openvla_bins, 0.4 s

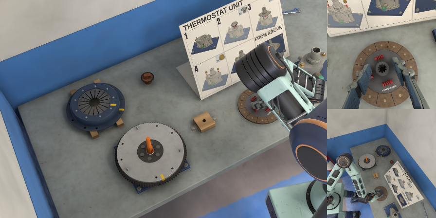R 361 -32 1476, -30 8 95, 80 -52 30, 54. Base. Camera 1254, -6 -57 -82

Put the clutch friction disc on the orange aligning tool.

128 128 128 128 128 130 37 128 128 128
